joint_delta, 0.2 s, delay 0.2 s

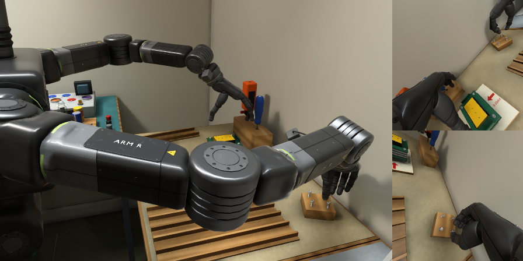R joints 84 40 -80 52 99 -54 -28, 672 -310 80, 0 1 -100, 83 55 0, 17, tips 15 31 124, 21 63 126, 4 63 125, -12 64 122, -27 65 109. L joints 98 26 -94 81 73 -56 36, 620 53 149, 1 -1 -100, -90 43 -2, 96, tips 15 21 119, 21 -113 120, 3 -99 125, -13 -114 118, -28 -111 97. Torso joints 256. Base. Camera 113 -714 529, 40 81 -42, 90 -44 0

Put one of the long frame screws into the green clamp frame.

R496481512450514491450499t500501500i500499500m500500500r500500500l500500500 Lt500500500m500500500r500500500l499499499 B500500500
